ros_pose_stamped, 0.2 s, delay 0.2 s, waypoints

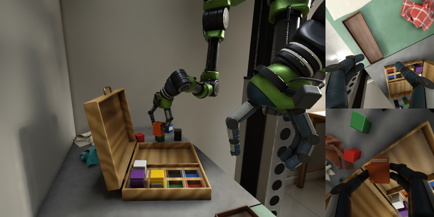R 457 -44 147, 12 -13 -98, -70 69 -18, 40, tips 0 -29 145, 12 28 146, -12 28 146. L 396 489 255, 8 -5 -100, 86 -49 9, 69, tips 0 43 145, 12 -42 146, -12 -43 146. Base. Camera 639 715 399, -25 -94 -22, -97 26 0
right_pose: {position: {x: 0.4568, y: -0.0440, z: 0.1472}, orientation: {x: -0.383, y: 0.920, z: -0.083, w: 0.032}}
right_gripper: {position: 0.0397}
right_thumb: {thumb_x: 0.0000, thumb_y: -0.0290, thumb_z: 0.1446}
right_index: {index_x: 0.0115, index_y: 0.0280, index_z: 0.1465}
right_middle: {middle_x: -0.0115, middle_y: 0.0277, middle_z: 0.1465}
left_pose: {position: {x: 0.3964, y: 0.4894, z: 0.2546}, orientation: {x: 0.864, y: 0.501, z: 0.023, w: 0.041}}
left_gripper: {position: 0.0687}
left_thumb: {thumb_x: 0.0000, thumb_y: 0.0434, thumb_z: 0.1451}
left_index: {index_x: 0.0115, index_y: -0.0421, index_z: 0.1462}
left_middle: {middle_x: -0.0115, middle_y: -0.0427, middle_z: 0.1463}
base: {forward: 0.0000, left: 0.0000, turn_left: 0.000}

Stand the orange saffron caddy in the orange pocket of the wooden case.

right_pose: {position: {x: 0.4742, y: 0.0668, z: 0.1442}, orientation: {x: -0.497, y: 0.863, z: -0.074, w: 0.042}}
right_gripper: {position: 0.0250}
right_thumb: {thumb_x: 0.0000, thumb_y: -0.0191, thumb_z: 0.1423}
right_index: {index_x: 0.0115, index_y: 0.0189, index_z: 0.1445}
right_middle: {middle_x: -0.0115, middle_y: 0.0186, middle_z: 0.1445}
left_pose: {position: {x: 0.3956, y: 0.4900, z: 0.2546}, orientation: {x: 0.864, y: 0.501, z: 0.023, w: 0.041}}
left_gripper: {position: 0.0693}
left_thumb: {thumb_x: 0.0000, thumb_y: 0.0437, thumb_z: 0.1451}
left_middle: {middle_x: -0.0115, middle_y: -0.0432, middle_z: 0.1463}
base: {forward: -0.0002, left: 0.0001, turn_left: 0.001}
